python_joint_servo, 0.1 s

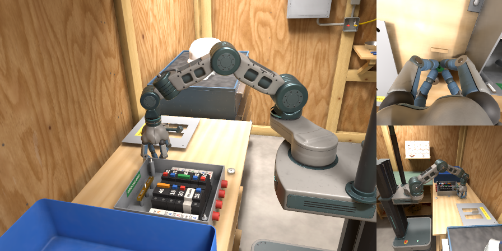R joints 56 -73 50 73 1 57 -36, 621 1 25, 1 0 -100, 61 79 0, 19, tips 0 -15 156, 17 0 157, 0 22 158, -17 0 156. Torso joints 578. Base. Camera 199 931 704, 26 -84 -47, -96 -26 -6
arm.servo_j([0.977, -1.272, 0.874, 1.266, 0.013, 0.990, -0.632])
arm.gripper.move(0.019)
arm.move_thumb(0.000, -0.015, 0.156)
arm.move_index(0.017, 0.000, 0.157)
arm.move_middle(0.000, 0.022, 0.158)
arm.move_ring(-0.017, 0.000, 0.156)
torso.move(0.578)
base.move(0.000, 0.000, 0.000)

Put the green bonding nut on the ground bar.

arm.servo_j([1.008, -1.280, 0.858, 1.296, 0.013, 0.985, -0.647])
arm.gripper.move(0.004)
arm.move_thumb(0.000, -0.013, 0.155)
arm.move_index(0.011, 0.000, 0.154)
arm.move_middle(0.000, 0.010, 0.154)
arm.move_ring(-0.012, 0.000, 0.154)
